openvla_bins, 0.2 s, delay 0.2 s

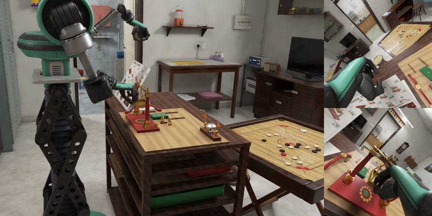R -159 -36 1611, 37 87 33, 86 -45 23, 0, tips 15 37 124, 24 52 125, 5 52 124, -10 43 56, -22 42 51. L -125 -399 1799, 4 95 31, -93 14 -33, 8, tips 18 -30 106, 18 -64 108, 6 -44 74, -10 -40 66, -21 -39 60. Base. Camera 563, 3 -96 -29

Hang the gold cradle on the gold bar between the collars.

129 132 130 128 128 129 0 128 128 128 128 128 128 128 128 128 128 128 128 128 128 128 128 128 128 128 128 128 23 128 128 128 128 128 128 128 128 128 128 128 128 128 128 128 128 128 128
